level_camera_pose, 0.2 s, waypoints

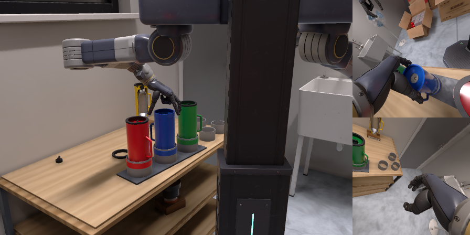R 398 254 1282, 0 100 0, -22 0 98, 43, tips 15 17 124, 24 76 125, 6 76 125, -10 40 66, -22 39 59. L -55 385 1247, -1 100 0, -100 -1 -5, 96, tips 15 13 123, 23 -105 124, 7 -106 125, -10 -40 65, -22 -40 59. Base. Camera 615, 0 31 95, 100 1 0
R600563570500600500478500598043t500500500i500500500m500500500r500500500l500500500 L486596562499600500400499495096t500500500i500500500m500500500r500500500l500500500 B500500500

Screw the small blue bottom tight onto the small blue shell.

R600564571500600500478500598043l501500500 L486596562499600500424499435096t500500501i501501500r500500501l501501501 B500499500
